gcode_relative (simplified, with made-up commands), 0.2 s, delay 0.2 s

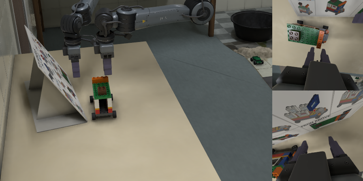R 243 -190 87, 0 0 -100, -74 -67 0, 70. L 277 6 155, 0 0 -100, -74 -67 0, 23. Base. Camera 1465 940 925, -72 -49 -50, -55 84 -3

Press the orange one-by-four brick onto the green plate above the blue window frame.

T2 G91 G1 X-21.2 Y28.7 Z2.9 A0.3 B-0.1 C0.0 S78.9
